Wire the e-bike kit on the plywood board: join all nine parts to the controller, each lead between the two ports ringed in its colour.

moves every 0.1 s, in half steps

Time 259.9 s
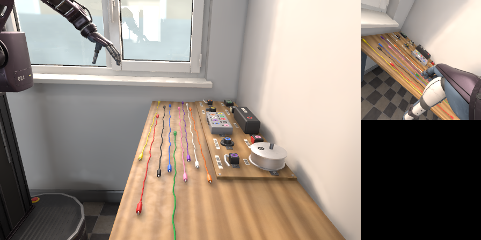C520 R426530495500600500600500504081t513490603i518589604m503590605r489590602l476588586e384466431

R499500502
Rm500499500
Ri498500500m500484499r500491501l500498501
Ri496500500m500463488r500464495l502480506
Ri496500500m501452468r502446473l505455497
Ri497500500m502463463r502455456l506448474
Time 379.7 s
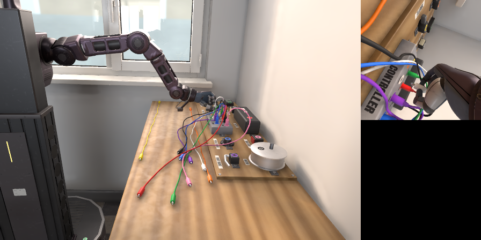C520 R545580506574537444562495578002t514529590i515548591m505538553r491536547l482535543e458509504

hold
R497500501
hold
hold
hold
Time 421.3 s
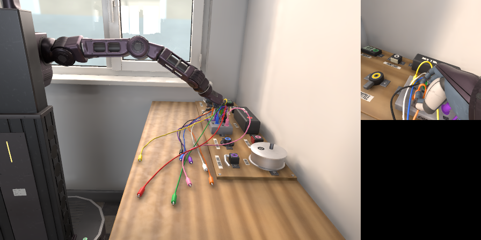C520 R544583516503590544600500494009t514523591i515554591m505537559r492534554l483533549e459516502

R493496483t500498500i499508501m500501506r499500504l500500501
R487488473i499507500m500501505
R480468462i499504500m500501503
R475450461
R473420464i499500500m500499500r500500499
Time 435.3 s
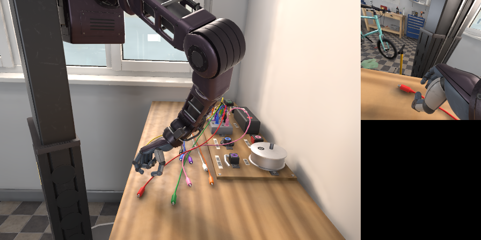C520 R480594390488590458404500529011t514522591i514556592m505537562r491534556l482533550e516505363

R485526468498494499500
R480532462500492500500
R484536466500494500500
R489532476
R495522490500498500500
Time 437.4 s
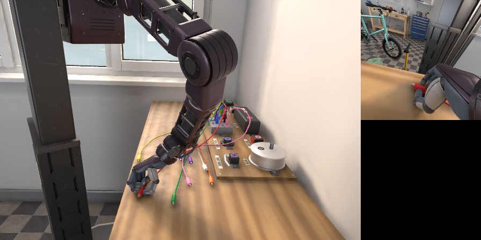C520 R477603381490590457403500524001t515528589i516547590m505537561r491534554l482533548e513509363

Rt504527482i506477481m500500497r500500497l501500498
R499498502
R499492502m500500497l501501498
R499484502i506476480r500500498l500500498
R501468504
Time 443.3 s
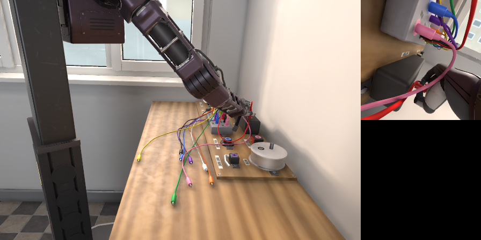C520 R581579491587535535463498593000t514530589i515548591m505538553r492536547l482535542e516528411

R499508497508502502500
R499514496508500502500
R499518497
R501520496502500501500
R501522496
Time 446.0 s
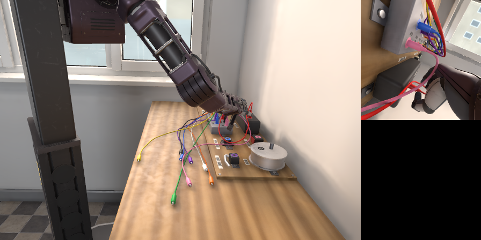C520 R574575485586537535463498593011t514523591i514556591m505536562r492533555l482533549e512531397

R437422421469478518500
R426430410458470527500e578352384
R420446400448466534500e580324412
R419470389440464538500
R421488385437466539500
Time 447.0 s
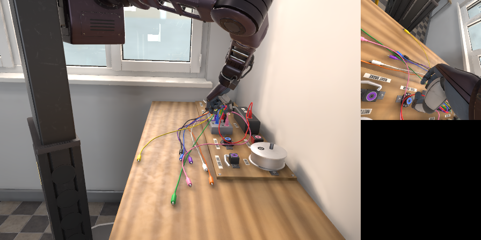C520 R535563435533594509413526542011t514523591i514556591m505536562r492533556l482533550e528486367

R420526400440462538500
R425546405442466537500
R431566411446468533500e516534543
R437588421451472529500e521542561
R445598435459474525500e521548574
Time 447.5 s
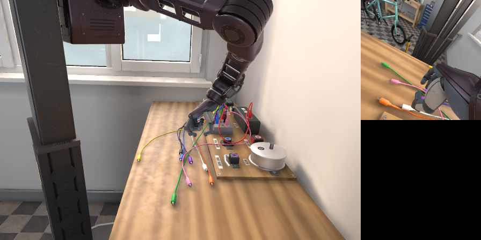C520 R517575411508595471401510506011t514523591i514556591m505536562r492533556l482533550e530492374

R457594449469480520500e513554571
R471578464479486512500
R483554480488492505500
R492534493
R496516499
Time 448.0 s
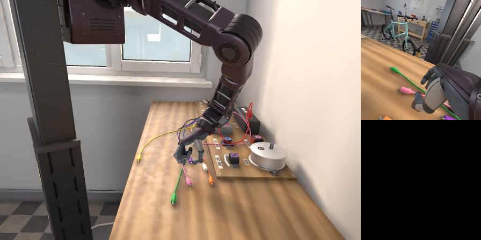C520 R510593402503590456400500494011t514523591i514556591m505536562r492533556l482533550e531502386

R499506502500500500500
hold
hold
hold
R499506491500496500500
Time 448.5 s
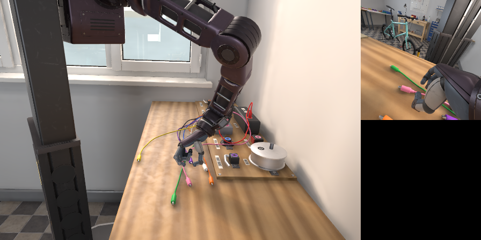C520 R510593402503590456400500494011t514523591i514556591m505536562r492533556l482533550e531503387

R498516480500490500500
R496528467500482500500
R495534463500478500500
R496534467500482500500
R498528479500490500500
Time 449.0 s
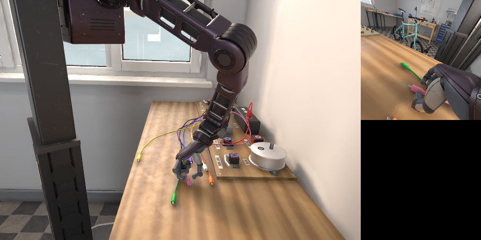C520 R510601395508590457402500481011t514523591i514556591m505536562r492533556l482533550e529506387

R499520489
R499512496500498500500
R498506499
R498504499
hold
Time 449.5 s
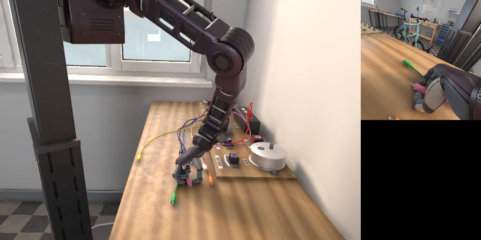C520 R510603394509590457402500479011t514523591i514556591m505536562r492533556l482533550e528508388

hold
hold
Rt500504500i500495500
hold
hold
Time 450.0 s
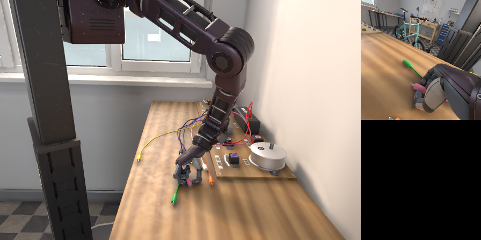C520 R510603394509590457402500479006t515525591i515552592m505536562r492533556l482533550e528508388

R498498499t500503500i501495500
Ri501495500
R499500502t500502500i501495500
R499500502t500504497i501494496m500500499
Rt502517490i503483488m500500498r500500498l500500498
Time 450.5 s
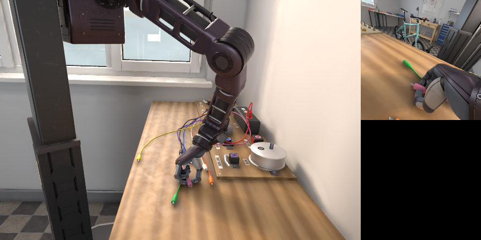C520 R510603394509590457402500479002t515527590i516548591m505536562r492533556l482533550e528508388

Rt504526482i506476480m500500497
Rt504527480i506476479m500500497r500500497
Rm500500497l501500498
Rt505526481i506476480m500500497r500500498
Rr500500498l501500498
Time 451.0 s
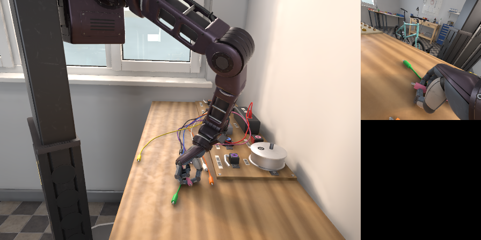C520 R510603394509590457402499479000t514530589i516548591m505536557r492533552l483533547e528508388

Ri506475479m500500497r500500498l500500498
hold
Rt505526480m500500497r500500498l500500498
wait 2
Rm500501499r500501498l500501499
hold
R497498501
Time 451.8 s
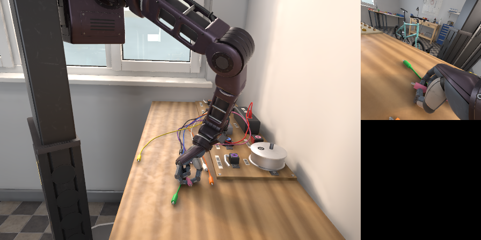C520 R510603394509590457402499479000t514530590i516548591m505537553r492534548l482533544e528508388

R497492501
R499482502501500498500
R503468503m500501500r499501499l500501500
R506458508504504495500
R517454518512514489500
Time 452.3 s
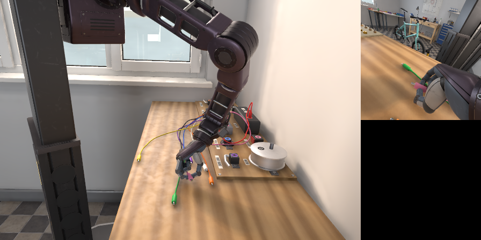C520 R510599394509590457402500479000t514530590i516548591m505538553r492535548l482534543e529504385

R532456531521522479500e507446458
R551464545532534470500
R562470557540542464500
R572474564546548460500
R573476569547548456500
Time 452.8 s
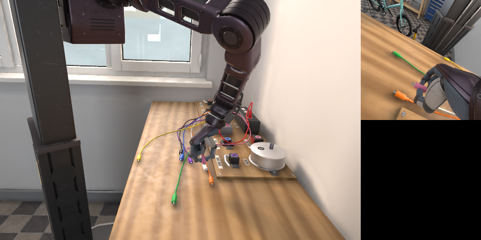C520 R521590404521595475403523507001t514530590i516548591m505538553r491535547l482535543e529493373

R575478569547550456500
R572478571547550456500
R575480569548550454500
R572480571548548454500
R570480570549548457500
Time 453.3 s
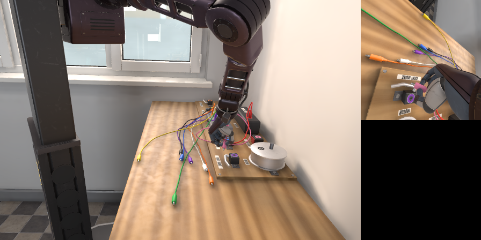C520 R543584423553585498433543561001t514530590i516548591m505538553r491535547l482535543e525490366

R568480571549546459500
R567482573547546458500
R570482576548548454500
R572482577550550455500
R573482573550550455500
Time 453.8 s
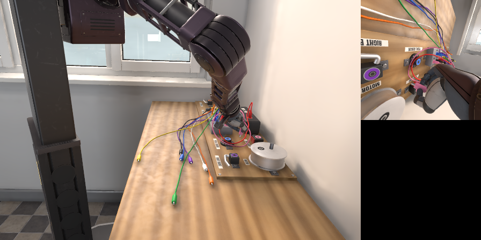C520 R559579439577564502472530591001t514530590i516548591m505538553r491535547l482535543e517507366

R574486571547550456500
R572492564542546461500e435620580
R565506554530536470500
R555516545522526477500
R539526531512514487500
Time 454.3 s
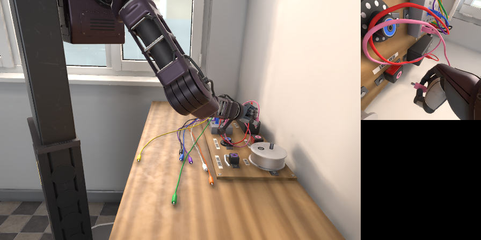C520 R577576454591540490511500599001t514530590i516548591m505538553r491535547l482535543e505532384

R523530520
R510524509
R503514505
R499506502
hold
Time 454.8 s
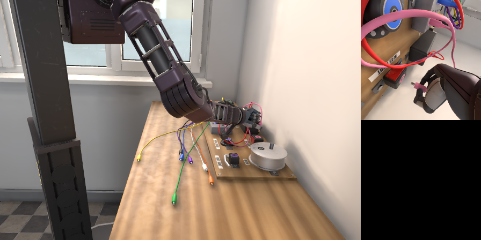C520 R582581458592537488515495599001t514530590i516548591m505538553r491535547l482535543e503536391

hold
hold
hold
hold
hold
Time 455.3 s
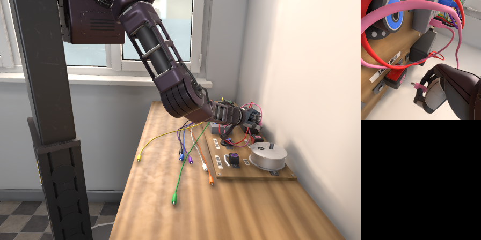C520 R582581458592537488515495599001t514530590i516548591m505538553r491535547l482535543e503536391

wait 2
R500508500501500498500
R498516499
R497524501501500498500
R497524501
R497520501
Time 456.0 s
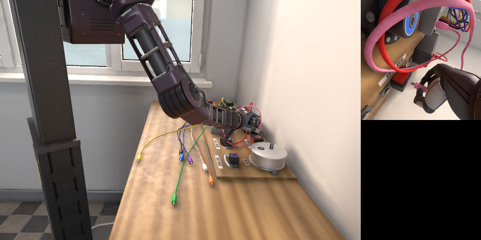C520 R582585457593536488515495599001t514530590i516548591m505538553r491535547l482535543e501537394

R497516501
R497510501
hold
R498504499
R498506499
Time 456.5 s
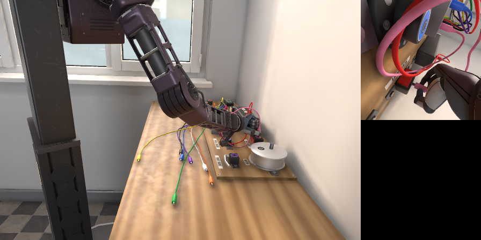C520 R581587458593536488515494599001t514530589i516548591m505538553r491535547l482535543e501538395

hold
hold
hold
hold
R499504497504500501500
R499506497507500504500
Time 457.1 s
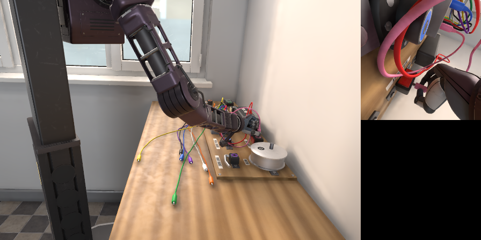C520 R581587458593536489515494599001t514530589i516548591m505538553r491535547l482535543e501538396

R499510497509500505500
R499512497507500504500
R497516497
R497518495502500501500
R497522495
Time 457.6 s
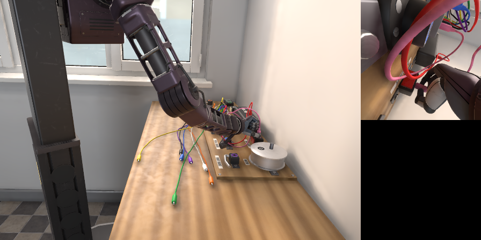C520 R581589457592538491515488598000t513531589i515549591m505538553r491535547l482535543e501538396

R499520496
R497522495500500500500
R497522495
R497522495
R497518497t508524482i507472477r500501499l500501499
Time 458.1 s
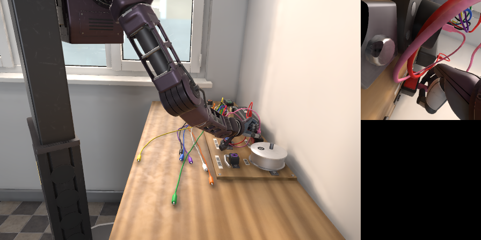C520 R582590457592537491515486598000t510533588i515550591m505538553r491535547l482535543e502537397

R497510497492500500500
R498502499488500498500
R498500499489500496500
R498498499
hold
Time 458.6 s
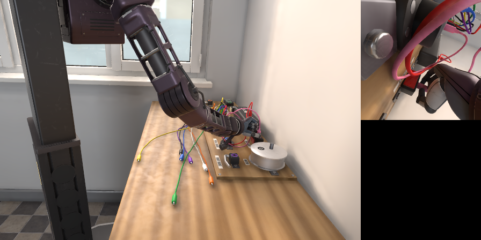C520 R582590457593536489515491599000t511533588i515550591m505538553r491536546l482536542e501538397

hold
R498500499
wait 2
Rt507521485i506474480r500500501l500499501
Rt505511494i503484491m500499504r500499503
Rt504496502i500499499m500498508r500498507l501497505
Rt503491503i499506500m500499507r500499505l501498507
Rt503490503i499507499m500500505
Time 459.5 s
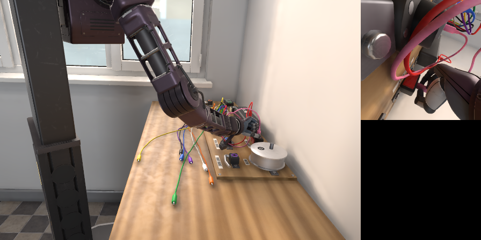C520 R581590457593535489515492599003t514529590i515552592m505536559r492534552l482533547e501538397

Rt501492501i499506500r500500502
Rt500497500i499502500m500500503
Rt500500499r500500502
Ri500499500m499500503r500500502
Ri500499500m499500503
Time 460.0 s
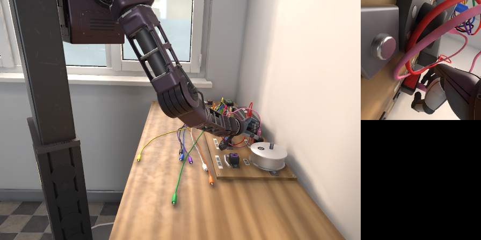C520 R581590457593535489515492599012t515522591i514557591m505536561r492534555l482533550e500538396

R499498502t500501500
R493498502
R484494503m500501502
R474488504
R464470501m500500499
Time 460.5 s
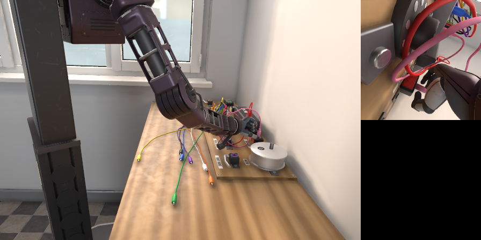C520 R579589457593535489515492599011t515523591i514557592m505537564r492534555l482533550e498539395

R459448496
R453424489
R445408483
R432402477e498464413
R417404470e494460412
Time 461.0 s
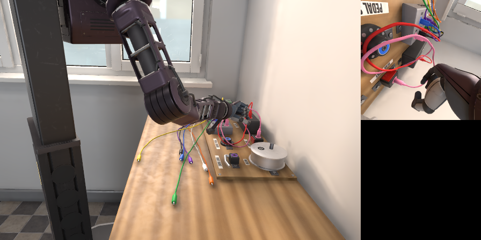C520 R567571454593536489515492599010t515523591i514556592m505536563r492534555l482533550e494535379

R411410468e489462421
R413414471e485464434
R429426478
R452442487
R473462494
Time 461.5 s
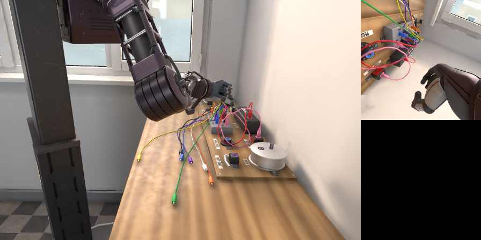C520 R549554448593536489514492599010t515523591i514556592m505536563r492534555l482533550e492527364

hold
hold
hold
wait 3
R501500503
hold
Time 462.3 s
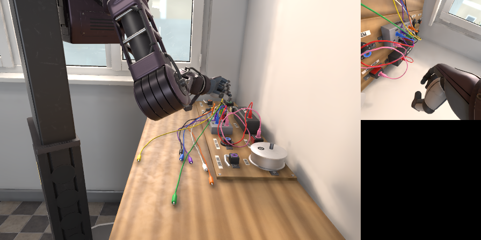C520 R547550447593535489515492599010t515523591i514556592m505536563r492534555l482533550e492527364

hold
hold
B500499500
B497492503
R499500502 B491480509
B486466514
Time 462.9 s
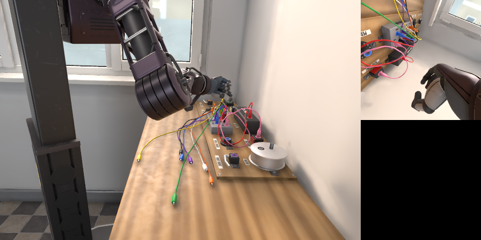C520 R548550446593535490514493599010t515523591i514556592m505536563r492534555l482533550e493527361

B482456518
B481452519
B482455518
B486465514
R496500511 B491478509
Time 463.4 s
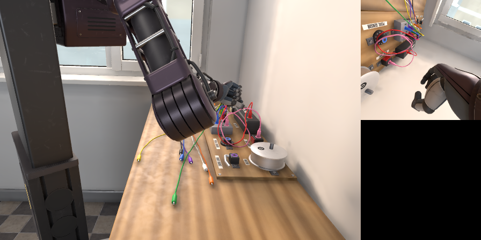C520 R553550428593535496508492599010t515523591i514556592m505536563r492534555l482533550e503527342

hold
hold
hold
hold
hold
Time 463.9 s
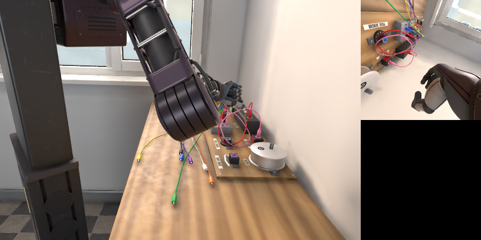C520 R553550429594535496507492599010t515523591i514556592m505536563r492534555l482533550e504527341

hold
hold
hold
hold
R499502504
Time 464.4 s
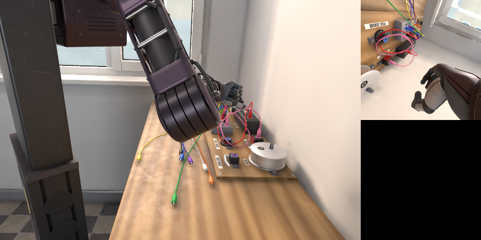C520 R553550428593535496507492599010t515523591i514556592m505536563r492534555l482533550e504527341

R495506509499498504500
R488514517497496510500
R480522531497492516500
R470532543495488522500
R460536555494484525500
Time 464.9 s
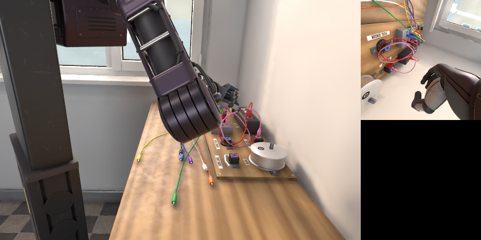C520 R550555433590544499503495600010t515523591i514556592m505536563r492534555l482533550e505529344

R448542565490478531500e527510542
R437542575489472534500e535508549
R422542581487466536500e539508556
R406540586484460539500e539508564
R392536584482452538500e542502572
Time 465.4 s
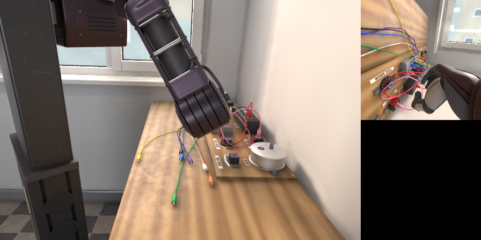C520 R536565449576564512483501599010t515523591i514556592m505536563r492534555l482533550e512532357

R381530580479444540500e547494578
R372522567476438537500e550488581
R368516553474434536500e553480586
R368510534471430533500e554472590
R374504515468428530500e553462592
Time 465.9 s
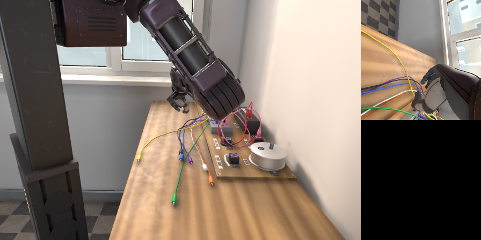C520 R502572466540588526433508574010t515523591i514556592m505536563r492534555l482533550e524529377

R387500492465428525500e552450589
R411498470462430520500e554436588
R445498449456432513500e556422582
R482498436451440510500e554414576
R518500435447458509500e544416562
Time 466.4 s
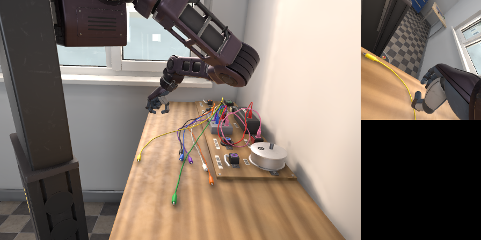C520 R483572459517598513405512528010t515523591i514556592m505536563r492534556l482533550e536514397

R545500443445476508500e534424546
R559494458448492511500e525434535
R561484471454502513500e520440529
R558476481460508513500e518444524
R551470491469510513500e514446521
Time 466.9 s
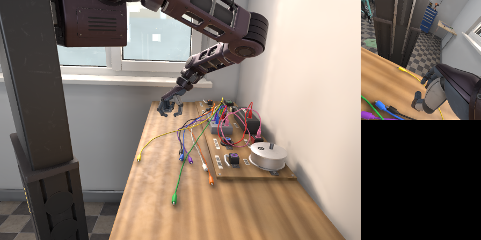C520 R496570446507596472401510510010t515523591i514556592m505536563r492534556l482533550e542498405

R545466497475512513500e510450520
R536466505481512513500e508458515
R531468508486512510500e505468510
R524472510491512510500e504472508
R520476508494510506500e504474508
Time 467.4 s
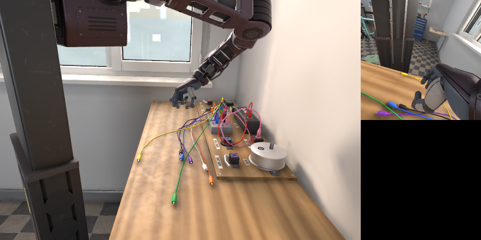C520 R505562447494591458402502519010t515523591i514556592m505536563r492534556l482533550e544488409

R512484508496506505500e502482507
R505490504
hold
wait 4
R496500499
hold
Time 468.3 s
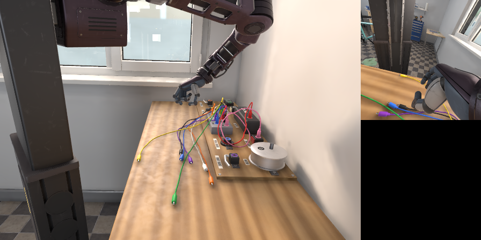C520 R507560447490590457402500521010t515523591i514556592m505536563r492534556l482533550e545486410

hold
hold
R496514501
R496534501
R496564501
R497586501500502500500
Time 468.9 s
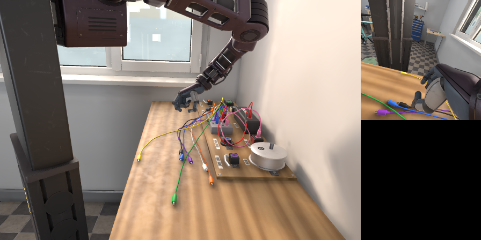C520 R506568447490590457402500522010t515523591i514556592m505536563r492534556l482533550e543491410

R497602501e467568517
R498606499e461570524
R496598499e459564523
R496580499
R497552501
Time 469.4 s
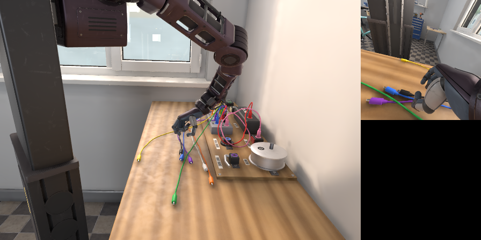C520 R506591447489590457403499522010t515523591i514556592m505536563r492534556l482533550e534507415

R497530501
R497512501
R498504499
hold
R498500499
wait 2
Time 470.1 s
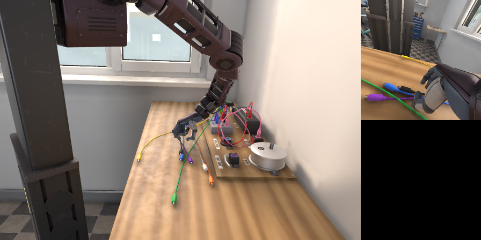C520 R506594447490590457403500522010t515523591i514556592m505536563r492534556l482533550e532510416

R494504492500494500500
R491512481500488500500
R487522467500482500500
R483528459500478500500
R484530464501484498500
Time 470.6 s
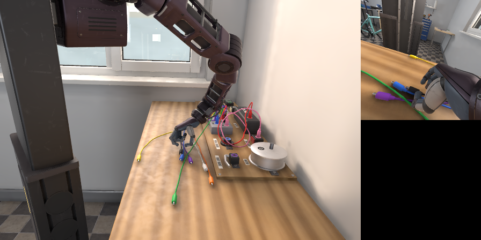C520 R505598441495590456401500510010t515523591i514556592m505536563r492534556l482533550e531512415

R486526477
R485520489500502500500
R482514497500510500500
R479508502500516500500
R474504502498518499500e502500492
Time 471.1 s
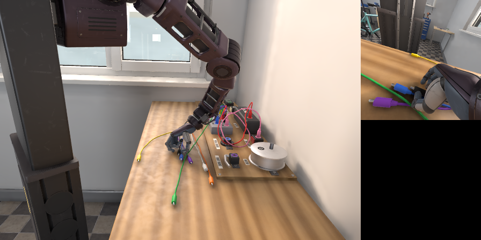C520 R501602439493590457401500516011t515523591i514556592m505536563r492534556l482533550e530515413

R472504504500518500500e502500494
R474506504500518500500
R481508500500514500500
R485506500500508500500t499500500
R490506499500504500500
